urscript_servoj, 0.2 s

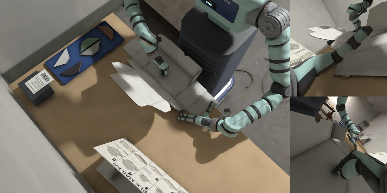R joints 40 45 -56 111 86 -55 -13, 371 -46 812, 2 13 -99, 10 99 13, 0, tips 11 43 101, 16 31 100, 4 41 102. L joints 17 43 -18 86 116 -66 -34, 445 226 779, -6 -41 -91, -59 75 -30, 81, tips 102 -1 27, 22 -121 81, 4 -129 86. Torso joints 257. Base. Camera 978 391 2194, -30 -27 -92, -69 73 1
servoj([0.6955, 0.7910, -0.9839, 1.9304, 1.4954, -0.9623, -0.2301]) # right
rq_move(255) # right
set_thumb([0.011, 0.043, 0.101]) # right
set_index([0.016, 0.031, 0.100]) # right
set_middle([0.004, 0.041, 0.102]) # right
servoj([0.2990, 0.7485, -0.3192, 1.4994, 2.0212, -1.1588, -0.6020]) # left
rq_move(0) # left
set_thumb([0.102, -0.001, 0.027]) # left
set_index([0.022, -0.121, 0.081]) # left
set_middle([0.004, -0.129, 0.086]) # left
set_torso([0.257])
set_base([0.000, 0.000, 0.0000])

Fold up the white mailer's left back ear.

servoj([0.6827, 0.7818, -0.9905, 1.9030, 1.4962, -0.9525, -0.2572]) # right
set_thumb([0.017, 0.072, 0.081]) # right
set_index([0.016, 0.017, 0.090]) # right
set_middle([0.004, 0.029, 0.098]) # right
servoj([0.3196, 0.6967, -0.3647, 1.5252, 1.8985, -1.0737, -0.5456]) # left
set_index([0.022, -0.120, 0.081]) # left
set_base([0.000, 0.000, 0.0002])
